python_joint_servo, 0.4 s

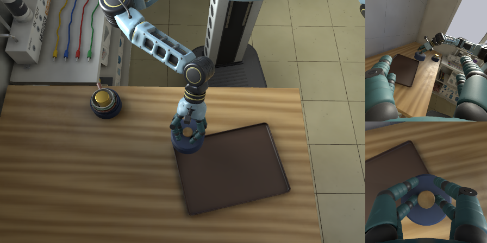R joints 74 71 -79 115 -129 76 -17, 539 -345 159, 51 -23 -83, -41 -91 0, 24, tips 19 -20 131, 19 20 131, -19 22 131, -19 -21 131. L joints 28 37 3 97 -60 86 -123, 483 192 349, 10 -99 -7, -93 -12 34, 112, tips 19 66 131, 19 -66 131, -19 -66 131, -19 66 131. Torso joints 634. Base. Camera 810 -411 1030, -34 6 -94, 17 99 1
right.servo_j([1.285, 1.232, -1.374, 2.007, -2.255, 1.333, -0.305])
right.gripper.move(0.024)
right.move_thumb(0.019, -0.020, 0.131)
right.move_index(0.019, 0.020, 0.131)
right.move_middle(-0.019, 0.022, 0.131)
right.move_ring(-0.019, -0.021, 0.131)
left.servo_j([0.496, 0.645, 0.059, 1.696, -1.041, 1.500, -2.153])
left.gripper.move(0.112)
left.move_thumb(0.019, 0.066, 0.131)
left.move_index(0.019, -0.066, 0.131)
left.move_middle(-0.019, -0.066, 0.131)
left.move_ring(-0.019, 0.066, 0.131)
torso.move(0.634)
base.move(0.000, 0.000, 0.000)

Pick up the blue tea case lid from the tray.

right.servo_j([1.236, 1.631, -1.354, 2.171, -2.191, 1.231, -0.322])
right.gripper.move(0.025)
right.move_middle(-0.019, 0.018, 0.130)
right.move_ring(-0.019, -0.017, 0.130)
left.servo_j([0.496, 0.646, 0.058, 1.696, -1.042, 1.500, -2.153])
